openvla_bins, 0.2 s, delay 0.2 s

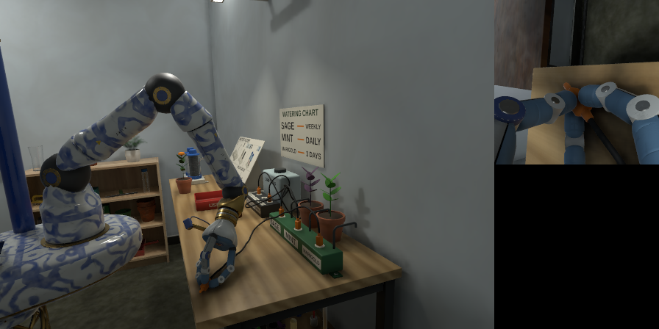R -93 267 637, -23 74 -63, 25 67 70, 7, tips 0 -9 143, 12 4 145, -13 5 145. Base. Camera 384, -5 -98 -17

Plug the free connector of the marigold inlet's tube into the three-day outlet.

128 123 127 127 128 127 0 128 128 128 126 128 127 129 128 127 128 128 128
